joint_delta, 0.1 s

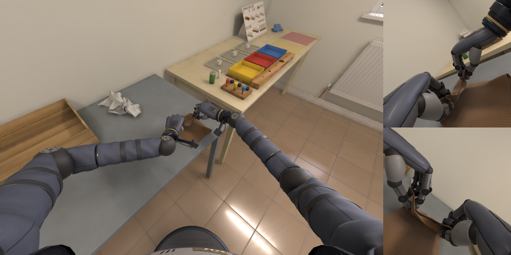R joints 39 18 -41 63 -79 30 111, 679 -22 60, 37 49 -79, 48 63 62, 0, tips 16 40 125, 23 54 127, 3 51 126, -12 47 122, -28 88 110. L joints 55 30 -90 98 -16 -61 93, 610 51 61, 52 -8 -85, -84 12 -53, 0, tips 16 -41 124, 21 -56 126, 4 -57 125, -13 -50 122, -28 -52 110. Torso joints 717. Base. Head 0 50. Camera 128 1 624, 64 0 -77, 0 -100 0

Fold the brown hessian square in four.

R459519527530528505456500t501524490i497485494m501493496r500500500l500501500 L471480495502452468516499t502481492i500511496m500505498r500500500l500500500 B500500500
